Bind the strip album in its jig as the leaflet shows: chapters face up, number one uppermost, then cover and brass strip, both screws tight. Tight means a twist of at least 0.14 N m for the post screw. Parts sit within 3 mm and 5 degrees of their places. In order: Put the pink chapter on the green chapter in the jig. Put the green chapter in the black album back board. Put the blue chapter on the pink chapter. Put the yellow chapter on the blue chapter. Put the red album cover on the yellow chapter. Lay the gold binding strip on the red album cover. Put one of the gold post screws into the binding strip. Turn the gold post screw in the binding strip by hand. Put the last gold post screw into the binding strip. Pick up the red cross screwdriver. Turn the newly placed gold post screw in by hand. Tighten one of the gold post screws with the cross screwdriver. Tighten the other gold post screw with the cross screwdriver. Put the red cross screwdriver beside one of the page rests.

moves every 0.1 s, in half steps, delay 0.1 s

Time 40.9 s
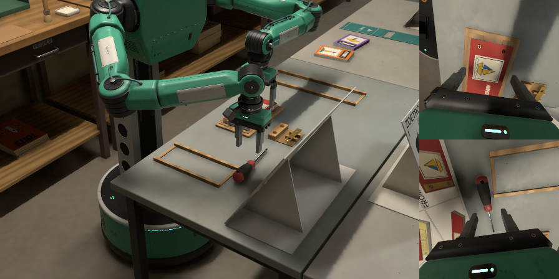C533 R528714562500600501415499553054e436673571 L540717643500600500584500446104e590668722

L556486417499404502500
L560490410499400502500
L560492410498400499500
L560492410498398499500
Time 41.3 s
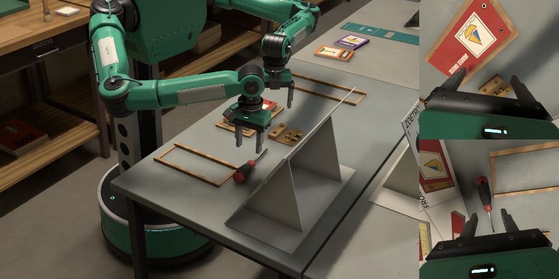C533 R528714562500600501415499553054e436673571 L552715625500600501599500512104e587666713

L560492410498398499500e462492436
L559496414497404497500e459486433
L543510437497430497500
L525524466498458499500
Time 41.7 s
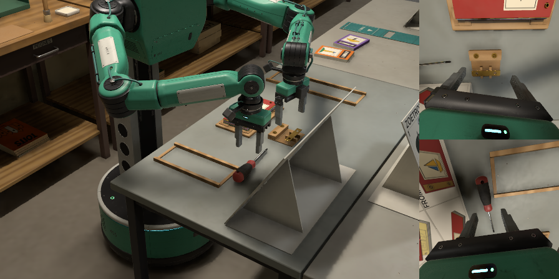C533 R528714562500600501415499553054e436673571 L564714606500600501567499574104e579664700

L512520489498482499500
L504506498
hold
hold
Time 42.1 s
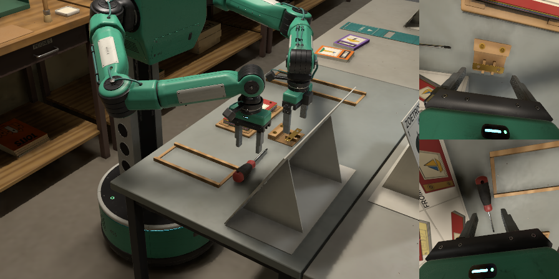C533 R528714562500600501415499553054e436673571 L566717603500600501558499582104e576665696

hold
hold
L499514504497500500494
L497528503
L497536503
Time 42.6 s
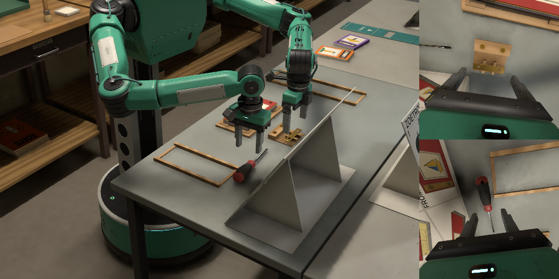C533 R528714562500600501415499553054e436673571 L566718603500600500558500582098e576666697

L497532503
L497526503
L499514504
L499506504500498500500
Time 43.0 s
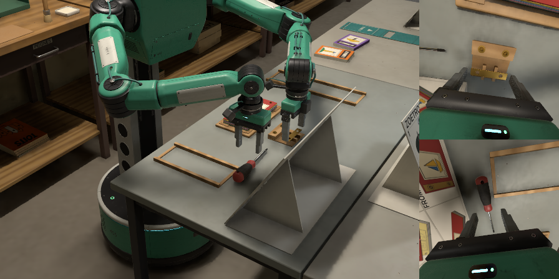C533 R528714562500600501415499553054e436673571 L565726603500600500558500582098e575670697

hold
L499498502500500500500
L500498503500500500485
L500498503
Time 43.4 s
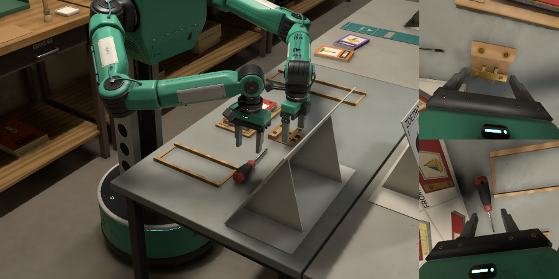C533 R528714562500600501415499553054e436673571 L565727604500600500557500582098e575671697

hold
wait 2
L499498502500500500495
hold
hold
